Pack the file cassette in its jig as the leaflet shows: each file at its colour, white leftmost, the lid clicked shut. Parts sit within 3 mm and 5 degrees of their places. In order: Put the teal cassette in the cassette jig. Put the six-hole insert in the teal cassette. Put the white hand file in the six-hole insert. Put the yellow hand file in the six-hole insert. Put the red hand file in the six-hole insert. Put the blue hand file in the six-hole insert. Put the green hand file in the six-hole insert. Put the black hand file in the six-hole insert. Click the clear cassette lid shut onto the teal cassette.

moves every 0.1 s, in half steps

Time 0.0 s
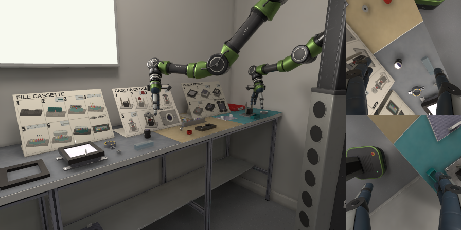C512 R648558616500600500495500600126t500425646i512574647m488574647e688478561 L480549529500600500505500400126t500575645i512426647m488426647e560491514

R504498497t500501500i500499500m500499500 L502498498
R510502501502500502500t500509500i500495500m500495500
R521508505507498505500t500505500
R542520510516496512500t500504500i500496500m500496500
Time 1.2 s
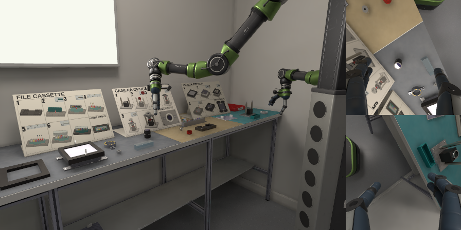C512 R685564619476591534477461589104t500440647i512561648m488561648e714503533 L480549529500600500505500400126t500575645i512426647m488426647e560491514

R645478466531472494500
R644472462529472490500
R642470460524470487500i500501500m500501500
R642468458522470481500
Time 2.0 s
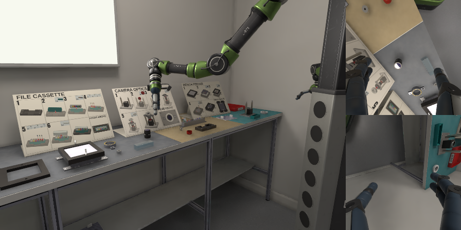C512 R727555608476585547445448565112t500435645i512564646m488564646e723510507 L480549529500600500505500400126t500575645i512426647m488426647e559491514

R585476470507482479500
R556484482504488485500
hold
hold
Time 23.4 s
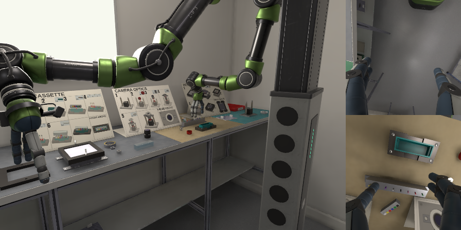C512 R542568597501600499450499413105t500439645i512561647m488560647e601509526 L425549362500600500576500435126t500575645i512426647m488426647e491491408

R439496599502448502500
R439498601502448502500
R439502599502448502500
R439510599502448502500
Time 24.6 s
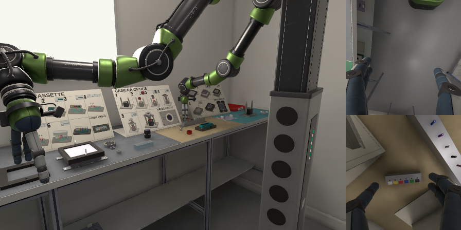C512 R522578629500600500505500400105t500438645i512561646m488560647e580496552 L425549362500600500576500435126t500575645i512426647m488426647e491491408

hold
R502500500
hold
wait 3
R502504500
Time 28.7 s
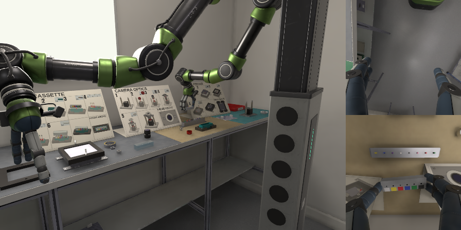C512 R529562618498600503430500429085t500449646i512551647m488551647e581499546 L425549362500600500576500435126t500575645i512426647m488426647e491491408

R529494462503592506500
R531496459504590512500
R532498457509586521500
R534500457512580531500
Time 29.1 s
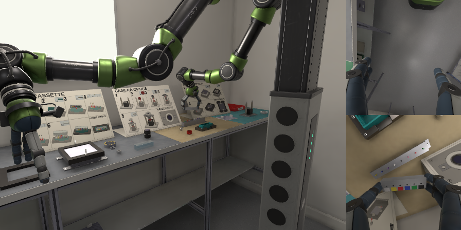C512 R533561612494600507404496471085t500449646i512551647m488551647e583500545 L425549362500600500576500435126t500575645i512426647m488426647e491491408

R534500457516576540500
R534500457516574544500
R533500459515576546500
R531500461508578545500
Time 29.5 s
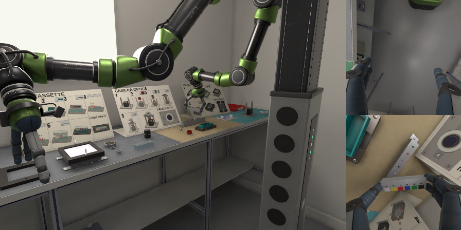C512 R538561605476594524406471516085t500449646i512551647m488551647e595506535 L425549362500600500576500435126t500575645i512426647m488426647e491491408

R527502464502580542500
R526500466495582539500
R524500468489584536500
R524500468485584534500
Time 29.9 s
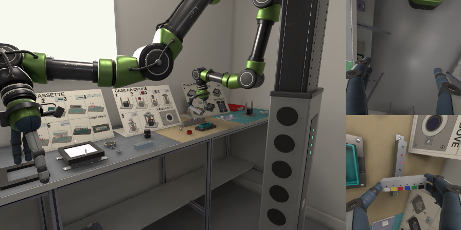C512 R541561600470588535431454555085t500449646i512551647m488551647e604509527 L425549362500600500576500435126t500575645i512426647m488426647e491491408

R522500469480584529500
R524500468475584526500
R524500466471582522500
R524498468466582519500
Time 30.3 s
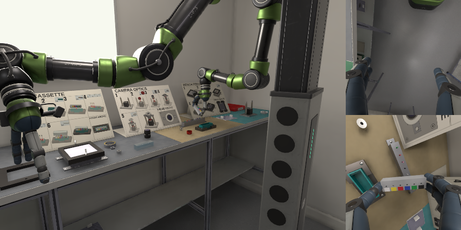C512 R544561595473589537465455582085t500449646i512551647m488551647e609510523 L425549362500600500576500435126t500575645i512426647m488426647e491491408

R524500466463582513500
R524500466459582508500
R525504464458580502500
R527508462457580498500
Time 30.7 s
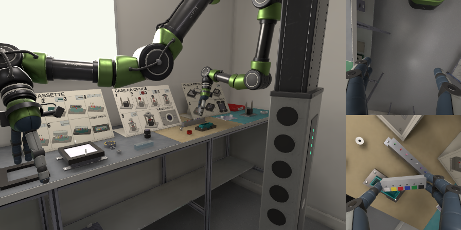C512 R548562589485595526514476596085t500449646i512551647m488551647e610510522 L425549362500600500576500435126t500575645i512426647m488426647e491491408

R529518460461580497500
R531528459465582499500
R531540459474580502500
R527548462485578506500
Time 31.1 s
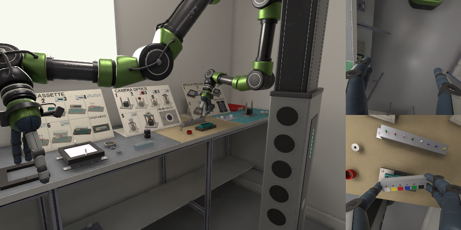C512 R553567582495599513555493583085t500449646i512551647m488551647e613510519 L425549362500600500576500435126t500575645i512426647m488426647e491491408

R522552471493564507500
R517552477497548506500
R511542488499528504500
R507532495
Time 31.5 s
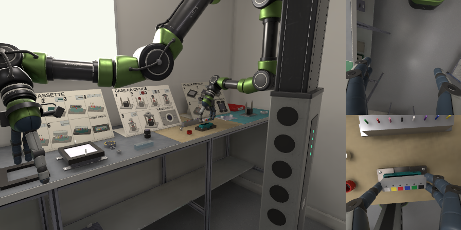C512 R555574578495599511575496567085t500449646i512551647m488551647e617510512 L425549361500600500576500435126t500575645i512426647m488426647e491491408

R504520499
hold
hold
hold
hold
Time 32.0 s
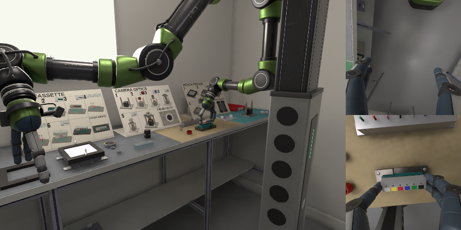C512 R555577578495599512576496565085t500449646i512551647m488551647e617510511 L425549362500600500576500435126t500575645i512426647m488426647e491491408

hold
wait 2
R502502500
R504506497
R503508495
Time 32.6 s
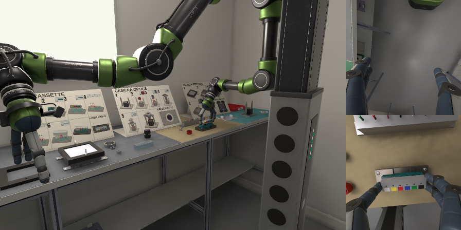C512 R555577578495599512576496565085t500449646i512551647m488551647e617510511 L425549362500600500576500435126t500575645i512426647m488426647e491491408

R503508495
R503506495
R501504496
R502504498494500499500
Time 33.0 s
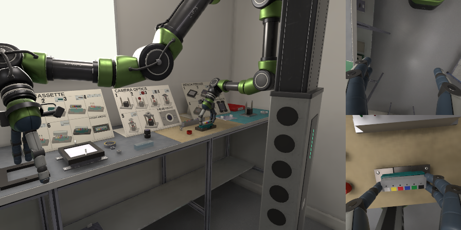C512 R555578577495599512576496565085t500449646i512551647m488551647e618510511 L425549362500600500576500435126t500575645i512426647m488426647e491491408

R502504500490500497500
R501504504485502494500
R501504504485500492500
R501504506485500494500
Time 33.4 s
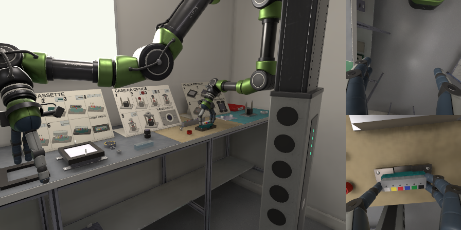C512 R555579578498600504576499565085t500449646i512551647m488551647e616510514 L425549362500600500576500435126t500575645i512426647m488426647e491491408

R503504504487500496500
hold
hold
hold
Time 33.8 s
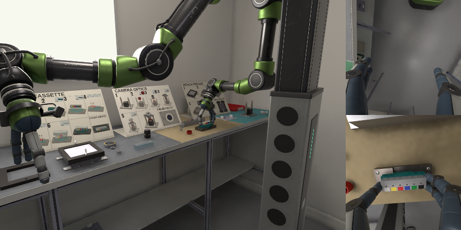C512 R555579578500600500576500565085t500449646i512551647m488551647e614510517 L425549362500600500576500435126t500575645i512426647m488426647e491491408

hold
Rt500512500i500490501m500490501
Rt500502502i500498502m500499502
Rt500492502i500506502m500506502
Rt500482501i500518500m500518500
Rt500479499
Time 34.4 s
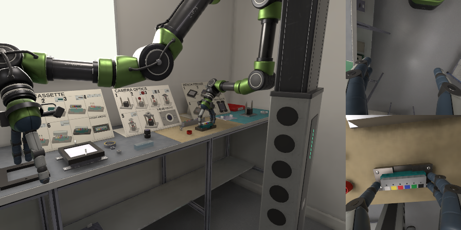C512 R555579578500600500576501565110t500436648i512563648m488563648e614510517 L425549362500600500576500435126t500575645i512426647m488426647e491491408

hold
Rt500492498i500508499m500508499
hold
hold
R502492502500498500500
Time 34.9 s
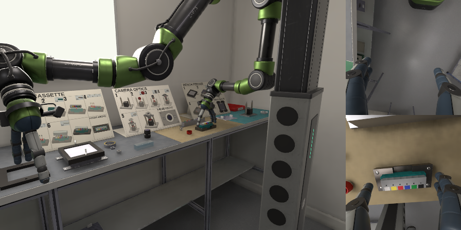C512 R555579578499600500576501565126t500425645i512574647m488574647e614510517 L425549362500600500576500435126t500575645i512426647m488426647e491491408

R502482502500496500500t500504500i500496500m500495500
R501468506500484500500t500512500i500488500m500488500
R497458510502470502500t500512500
R492452517505450503500t500511499i500490499m500490499
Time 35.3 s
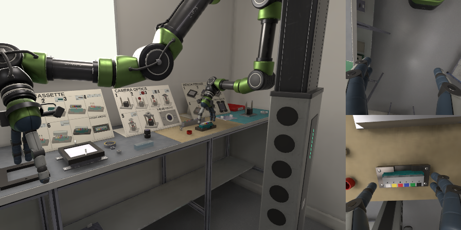C512 R555575579499600500571501570112t500435646i512564647m488564647e613510518 L425549362500600500576500435126t500575645i512426647m488426647e491491408

R491450523511434505500t500511499i500490499m500490499
R489456526519426509500t500512500i500489500m500489500
R490462528530424512500t500513500i500488500m500488500
R489472526536426515500t500513500i500488500m500488500
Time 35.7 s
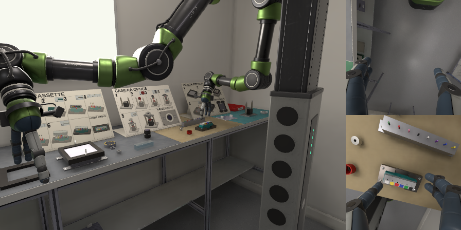C512 R553569582495600506545497589089t500447645i512553647m488553647e611510522 L425549362500600500576500435126t500575645i512426647m488426647e491491408

R489478524542426512500t500512500i500488500m500488500
R491486523544424510500t500512500i500488500m500488500
R491492523543422504500t500512500i500488500m500488500
R491496523540420498500t500512500i500488500m500488500
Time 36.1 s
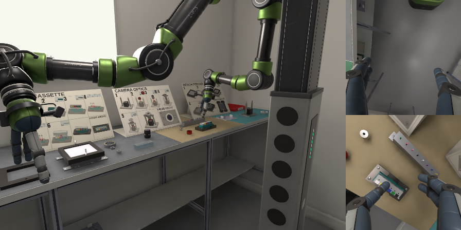C512 R550565587482595524506477597059t500463645i512539647m488538647e612510520 L425549362500600500576500435126t500575645i512426647m488426647e491491408

R491498523537420493500t500512500i500488500m500488500
R491500521533418489500t500512500i500488500m500488500
R491500521530418486500t500512500i500488500m500488500
R493500521526418482500t500505500i500488500m500488500
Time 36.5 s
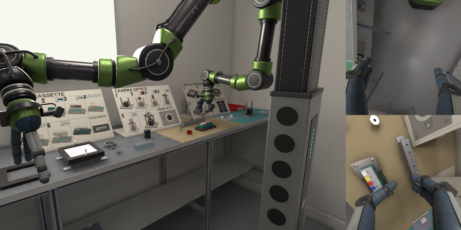C512 R548565591471590533459457580026t500479645i512523647m488522647e611510520 L425549362500600500576500435126t500575645i512426647m488426647e491491408

R493498521523418479500t500505500i500495500m500494500
R493498523518416473500t500504500i500495500m500495500
R491498523514416470500t500504499i500498499m500498499
R489498526507418467500t500502500i500497500m500498500
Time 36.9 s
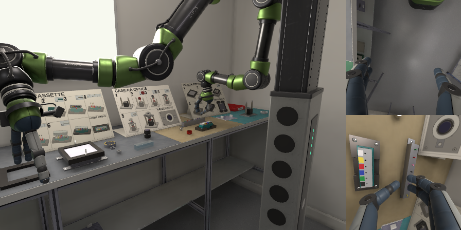C512 R546565595468590529423458547014t500485645i512515647m488515647e608510523 L425549362500600500576500435126t500575645i512426647m488426647e491491408

R487498526503420465500
R486498528497420462500i500499500
R486500528491422461500
R486502530487422461500
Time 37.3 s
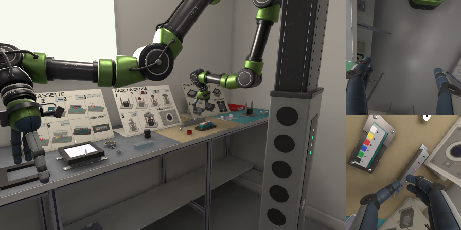C512 R544565599477596515403475507012t500485645i512514646m488514647e601508530 L425549362500600500576500435126t500575645i512426647m488426647e491491408

R484504532485424462500
R484508532488422469500
R484512530491420477500
R488518530496416488500
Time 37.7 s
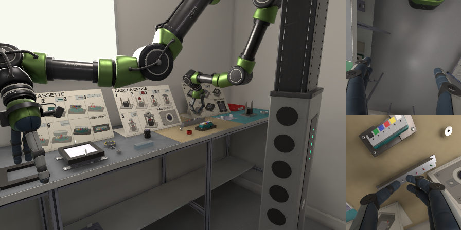C512 R541567603491600501406492466012t500485645i512514646m488514647e592505537 L425549362500600500576500435126t500575645i512426647m488426647e491491408

R490522528501414496500
R491526525506418501500
R493528523506428501500
R494526517506446503500
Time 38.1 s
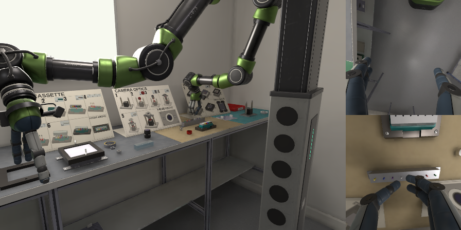C512 R539570607494600498427494432012t500485645i512514646m488514647e593505537 L425549362500600500576500435126t500575645i512426647m488426647e491491408

R498520512504464501500
R499514506502480502500
hold
hold
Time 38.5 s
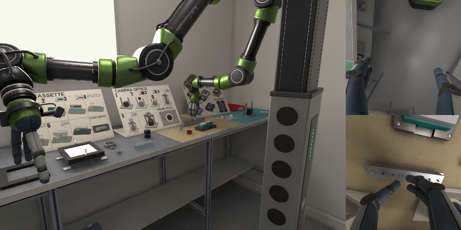C512 R539573609494600499443495418012t500485645i512514646m488514647e594506536 L425549362500600500576500435126t500575645i512426647m488426647e491491408

hold
hold
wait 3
R502504500
R502512500
